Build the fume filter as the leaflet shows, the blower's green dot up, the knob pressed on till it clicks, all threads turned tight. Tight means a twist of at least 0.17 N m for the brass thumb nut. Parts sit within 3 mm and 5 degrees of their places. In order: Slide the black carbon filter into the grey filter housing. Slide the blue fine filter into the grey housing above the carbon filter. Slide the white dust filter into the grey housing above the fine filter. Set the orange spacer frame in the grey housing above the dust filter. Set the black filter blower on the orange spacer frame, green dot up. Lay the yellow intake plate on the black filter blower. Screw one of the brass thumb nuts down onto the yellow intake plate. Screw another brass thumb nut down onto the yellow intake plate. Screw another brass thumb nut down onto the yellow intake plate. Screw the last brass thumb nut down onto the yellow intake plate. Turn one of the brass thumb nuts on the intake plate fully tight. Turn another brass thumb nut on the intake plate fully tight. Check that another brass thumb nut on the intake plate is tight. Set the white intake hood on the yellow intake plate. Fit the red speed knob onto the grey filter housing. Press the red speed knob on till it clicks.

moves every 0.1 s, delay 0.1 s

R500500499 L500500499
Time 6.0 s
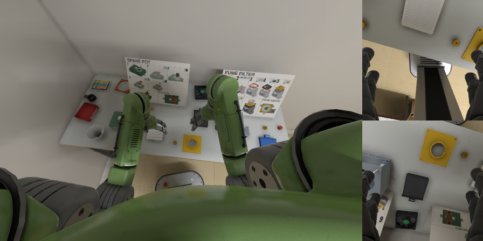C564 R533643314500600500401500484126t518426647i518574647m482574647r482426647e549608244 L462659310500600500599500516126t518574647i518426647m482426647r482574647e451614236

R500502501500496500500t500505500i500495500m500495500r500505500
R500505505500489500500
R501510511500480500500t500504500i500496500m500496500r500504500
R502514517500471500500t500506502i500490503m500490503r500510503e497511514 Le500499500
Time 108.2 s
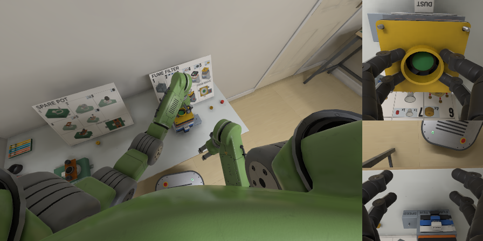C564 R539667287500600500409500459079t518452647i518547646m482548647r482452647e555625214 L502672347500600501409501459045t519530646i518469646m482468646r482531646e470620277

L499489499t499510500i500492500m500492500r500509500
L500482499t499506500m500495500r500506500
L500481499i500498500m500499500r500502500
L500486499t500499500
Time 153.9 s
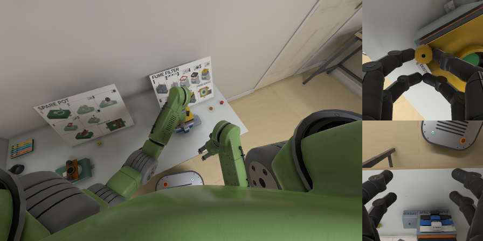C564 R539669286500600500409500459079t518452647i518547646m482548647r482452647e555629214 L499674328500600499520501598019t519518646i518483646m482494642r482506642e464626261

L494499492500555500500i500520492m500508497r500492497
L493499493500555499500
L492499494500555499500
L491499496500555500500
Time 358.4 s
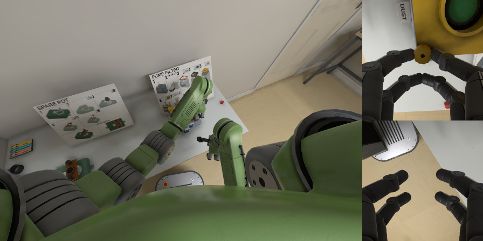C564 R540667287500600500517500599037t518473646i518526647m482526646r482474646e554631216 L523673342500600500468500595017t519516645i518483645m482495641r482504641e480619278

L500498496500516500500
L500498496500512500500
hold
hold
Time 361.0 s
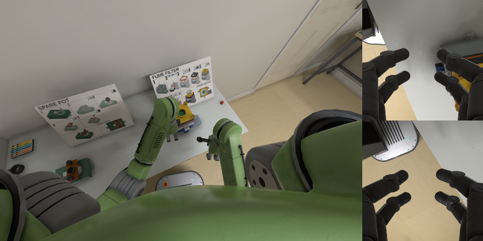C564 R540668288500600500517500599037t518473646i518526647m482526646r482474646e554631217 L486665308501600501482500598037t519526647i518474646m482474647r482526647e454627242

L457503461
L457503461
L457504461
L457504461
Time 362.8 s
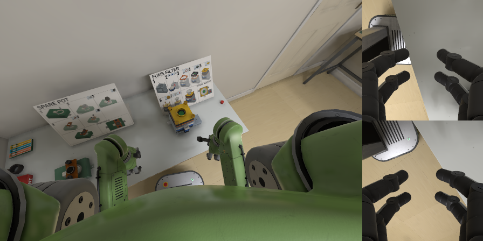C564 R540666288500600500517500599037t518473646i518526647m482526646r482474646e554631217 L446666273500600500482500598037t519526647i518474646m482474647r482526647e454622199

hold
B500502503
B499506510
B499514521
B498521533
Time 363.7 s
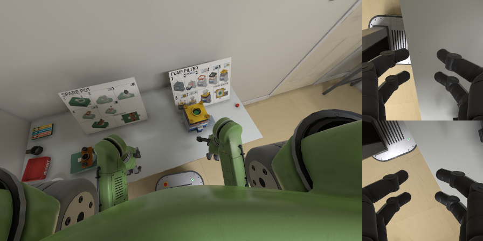C564 R539667288500600500517500599037t518473646i518526647m482526646r482474646e553631217 L445666272500600500482500598037t519526647i518474646m482474647r482526647e453622198

B493548575
B493550579
B493551581
L500500499 B493552581
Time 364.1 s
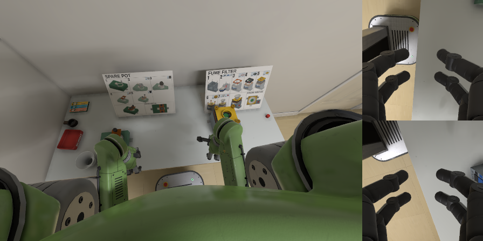C564 R540667288500600500517500599037t518473646i518526647m482526646r482474646e554631217 L446666272500600500482500598037t519526647i518474646m482474647r482526647e454622198

B493551580
B493549577
B493546573
B494543567
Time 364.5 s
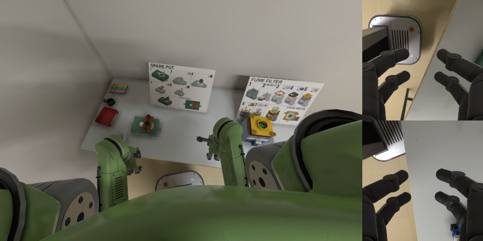C564 R540667288500600500517500599037t518473646i518526647m482526646r482474646e555631217 L446667272501600500482500598037t519526647i518474646m482474647r482526647e455622198

B495537559
B496531549
B497525539
B499519529
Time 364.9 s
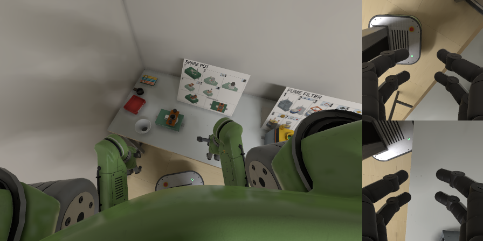C564 R541666288500600500517500599037t518473646i518526647m482526646r482474646e555631217 L447667273501600500482500598037t519526647i518474646m482474647r482526647e455622199

B499511518
hold
hold
hold
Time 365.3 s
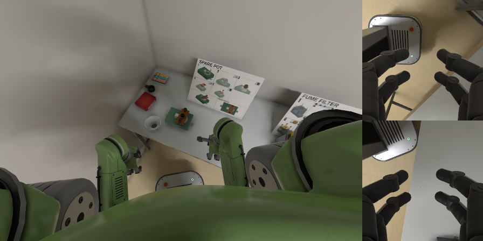C564 R541666288500600500517500599037t518473646i518526647m482526646r482474646e555631217 L447667273501600500482500598037t519526647i518474646m482474647r482526647e455622199

hold
hold
hold
hold
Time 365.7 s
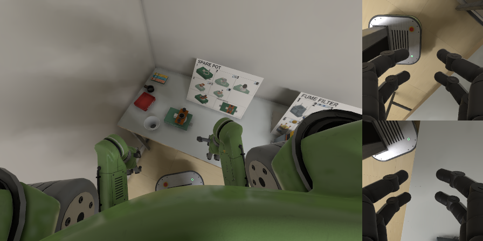C564 R540667288500600500517500599037t518473646i518526647m482526646r482474646e553631217 L446666273500600500482500598037t519526647i518474646m482474647r482526647e453622199

hold
hold
R493501505500497500500t500498500i500502500m500502500r500498500
R483502511500494500500t500493500i500508500m500508500r500492500e508501516
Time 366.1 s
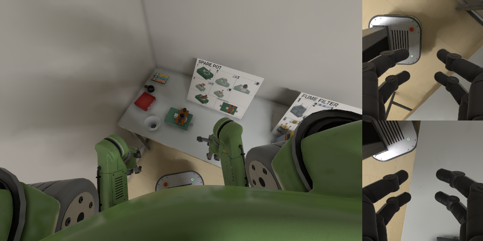C564 R540666288500600500517500599037t518473646i518526647m482526646r482474646e554631217 L446667273500600500482500598037t519526647i518474646m482474647r482526647e454622199

R471503518500491500500t500488500i500513500m500513500r500487500
R462504524500488500500t500484500i500516500m500517500r500483500
R456505527500486500500t500483500i500518500m500518500r500482500
R454504528500485501500t500483500i500518500m500518500r500482500
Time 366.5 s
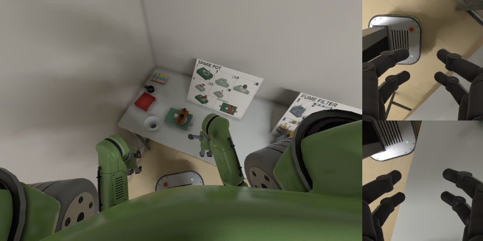C564 R529669295501600500504500600061t518461646i518538647m482538647r482462647e556633228 L446667273500600500482500598037t519526647i518474646m482474647r482526647e454623199

R453504528500484501500t500483501i500518500m500518500r500482500
R453504528500484501500t500484501i500517500m500517500r500483500
R454504528500484501500t500490500
R454504528500485501500
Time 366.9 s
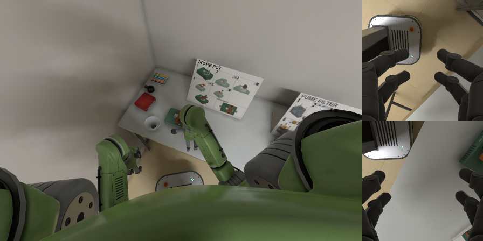C564 R510671306501600500482501598106t518439647i518561647m482560647r482439647e549636247 L446667273500600500482500598037t519526647i518474646m482474647r482526647e454623198

R454504528501485501500
R454504528501484501500
R454504528500484502500
R454504528500485502500
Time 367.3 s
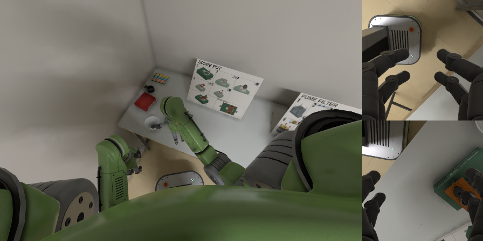C564 R491673318501600500460501592116t518434647i518566647m482566647r482434647e537636262 L446667273500600500482500598037t519526647i518474646m482474647r482526647e454623198

R454504528501485501500
R455504528501484501500
R455505528501484501500
R457507527501485501500
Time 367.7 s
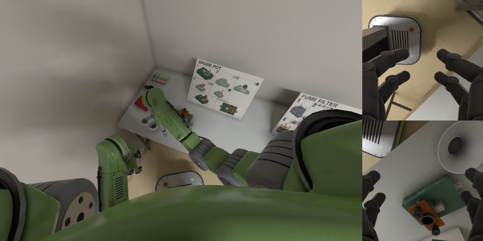C564 R471676329501600499441501581116t518434647i518566647m482566647r482434647e522632276 L446667273500600500482500598037t519526647i518474646m482474647r482526647e454623198

R464512523501488502500
R474517517501491502500
R487520509
R497518503
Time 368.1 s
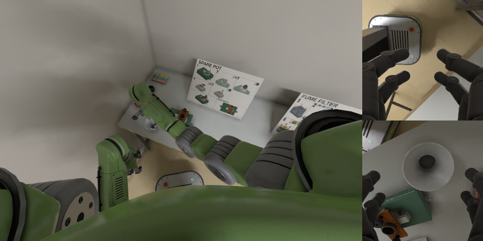C564 R456681339501600499427501569116t518434647i518566647m482566647r482434647e511624285 L446667272500600500482500598037t519526647i518474646m482474647r482526647e455623198

R502511500
R502503500500500501500
hold
hold
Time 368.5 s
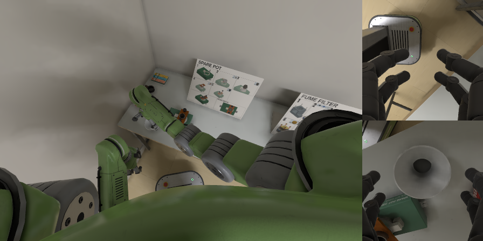C564 R454686340500600500427500568116t518434647i518566647m482566647r482434647e510623286 L446667272500600500482500598037t519526647i518474646m482474647r482526647e454622198

hold
hold
R502499499
hold
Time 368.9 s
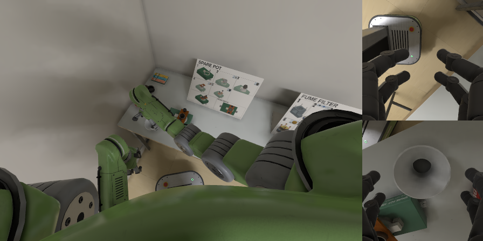C564 R454686340500600499427500568116t518434647i518566647m482566647r482434647e510623286 L446667273500600500482500598037t519526647i518474646m482474647r482526647e454623198

hold
hold
R501505498e500509499 Le500505501
R502512498
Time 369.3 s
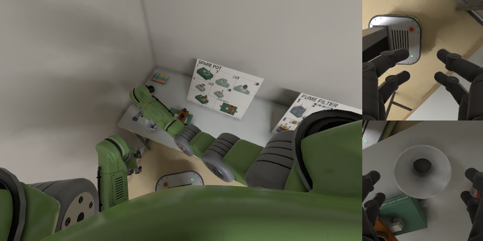C564 R455686340500600500427500568116t518434647i518566647m482566647r482434647e510624286 L446667272500600500482500598037t519526647i518474646m482474647r482526647e454623198

R502517498
R501516499
R501516498
R501512499
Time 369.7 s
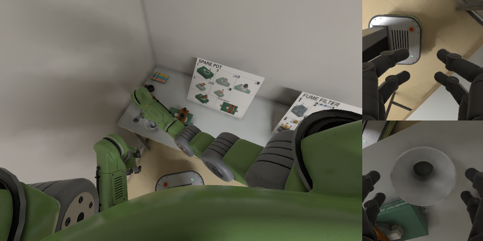C564 R455690339500600499427501568116t518434647i518566647m482566647r482434647e510624286 L446665272500600500482500598037t519526647i518474646m482474647r482526647e454622198

R501507499
hold
hold
hold
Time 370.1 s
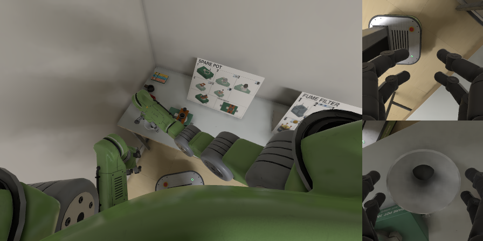C564 R455694339500600499427500568116t518434647i518566647m482566647r482434647e510624286 L446665272500600500482500598037t519526647i518474646m482474647r482526647e454622198

Rt500506500i500496500m500495500r500505500
Rt500512500i500490500m500490500r500510500
Rt500512500i500489500m500489500r500511500
Ri500491500m500496500r500509500
Rt500498501i500497501m500496501r500503501
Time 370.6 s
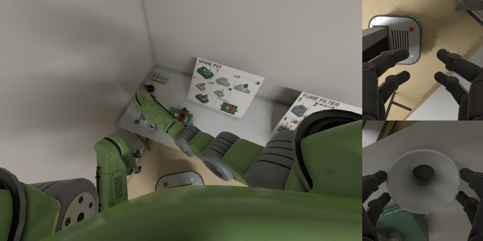C564 R455694339500600500427500568095t518446647i518556647m482557647r482444647e510624286 L446665272500600500482500598037t519526647i518474646m482474647r482526647e454622198

Rt500502501i500492501m500489501r500508501
Rt500508501i500485501m500482501r500515501
hold
R501494500m500487501
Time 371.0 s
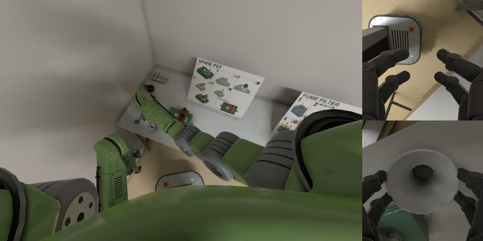C564 R455694339500600500427500568091t518445647i518552648m482552647r482447648e510624286 L446665272500600500482500598037t519526647i518474646m482474647r482526647e454622198

R501484500
R503472499501498500500
R508462498500496500500
R515456497500492500500
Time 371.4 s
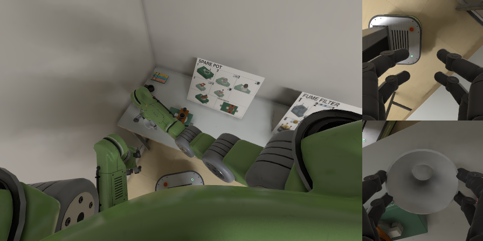C564 R456686339500600500425500566091t518445647i518552648m482552648r482447648e511625285 L446665272500600500482500598037t519526647i518474646m482474647r482526647e454622198

R524453497500487500500
R530453496500483499500
R533452497499482499500
R531455497499483499500
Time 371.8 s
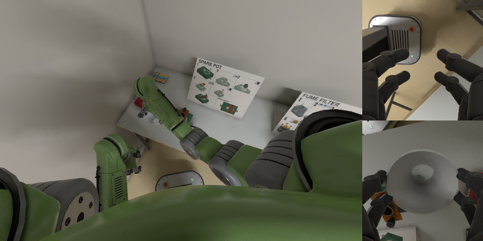C564 R466667338500600501414499551091t518445647i518552648m482552648r482447648e516626283 L446665272500600500482500598037t519526647i518474646m482474647r482526647e454622198

R527460497499484499500
R523465497500486499500
R519472497500490499500
R513481497499493499500
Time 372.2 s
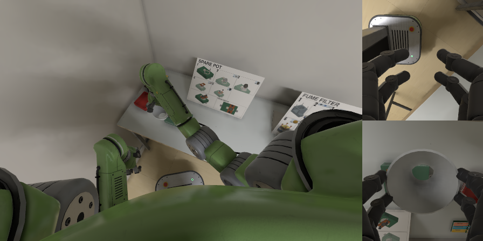C564 R476651337499600501405499531091t518445647i518552648m482552648r482447648e521618282 L446665273500600500482500598037t519526647i518474646m482474647r482526647e454622198

R507491498
hold
hold
hold
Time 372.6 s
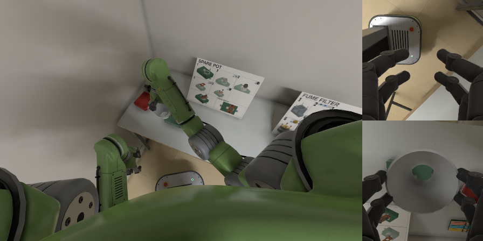C564 R478647337500600500404500527091t518445647i518552648m482552648r482447648e523612281 L446665273500600500482500598037t519526647i518474646m482474647r482526647e454622199

hold
R501499499
hold
R500499499
R500500499
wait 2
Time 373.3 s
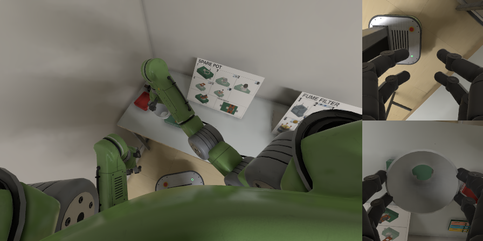C564 R478647337500600500404500527091t518445647i518552648m482552648r482447648e523612281 L446665273500600500482500598037t519526647i518474646m482474647r482526647e454622198

hold
B500497497
B500490489
R502499499 B500481479
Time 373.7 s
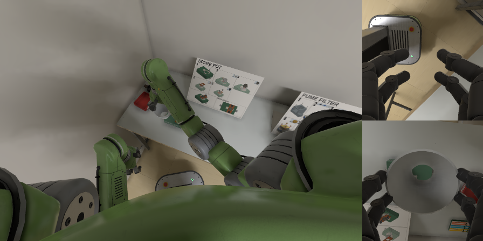C564 R479647337501600500404501527091t518445647i518552648m482552648r482447648e523613281 L446665273501600500482500598037t519526647i518474646m482474647r482526647e455622198

B500472469
B499464459
B498456450
B498449442
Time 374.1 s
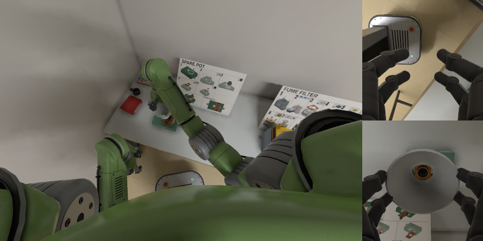C564 R480647337501600500404501528091t518445647i518552648m482552648r482447648e521612281 L447665273501600500482500598037t519526647i518474646m482474647r482526647e453622197

B497444437
B497439431
B496435427
B496433424
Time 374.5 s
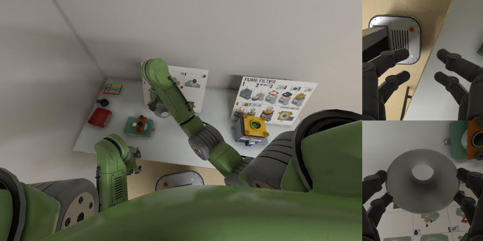C564 R479647336501600500404501527091t518445647i518552648m482552648r482447648e519612280 L447665272501600500482500598037t519526647i518474646m482474647r482526647e452622196

B495433423
B496433423
B496434425
B496436428
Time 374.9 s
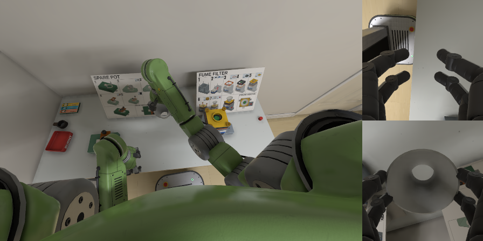C564 R478647336500600500404500527091t518445647i518552648m482552648r482447648e517612279 L446665272500600500482501598037t519526647i518474646m482474647r482526647e451622195

B496440433
B497446438
B498452445
B499459453
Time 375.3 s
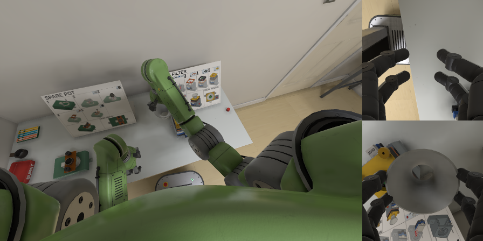C564 R478647336500600500404500527091t518445647i518552648m482552648r482447648e518612280 L446665272500600499482500598037t519526647i518474646m482474647r482526647e451622196

B499467462
B500475471
B500484482
B500493492
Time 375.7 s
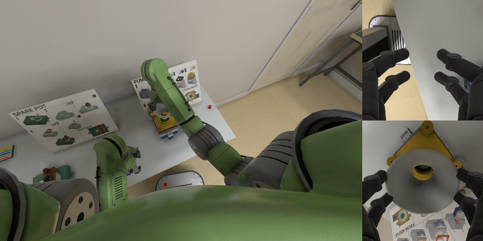C564 R478647337500600500404500527091t518445647i518552648m482552648r482447648e520612280 L445665272500600500482500598037t519526647i518474646m482474647r482526647e452622198

hold
hold
hold
hold
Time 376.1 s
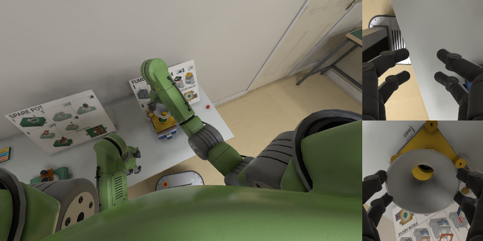C564 R478647337500600500404500527091t518445647i518552648m482552648r482447648e523612281 L446665273500600500482500598037t519526647i518474646m482474647r482526647e455622199

hold
hold
hold
hold
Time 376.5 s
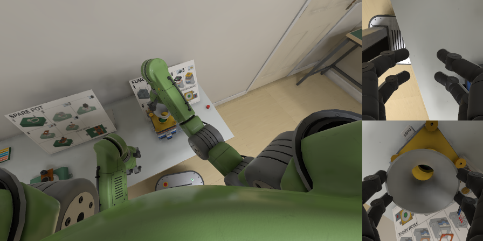C564 R478647337500600500404500527091t518445647i518552648m482552648r482447648e522612281 L446665273500600500482500598037t519526647i518474646m482474647r482526647e454622198

hold
R499500498500497500500
R498501498500493500500
R497502498500489500500e499497500
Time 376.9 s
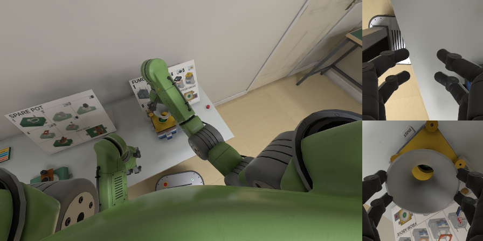C564 R478648337500600500403500525091t518445647i518552648m482552648r482447648e523612281 L446665273500600500482500598037t519526647i518474646m482474647r482526647e454622199

R495502498500486500500
R494502497500484500500
R494503497500484500500
R495502497500487500500
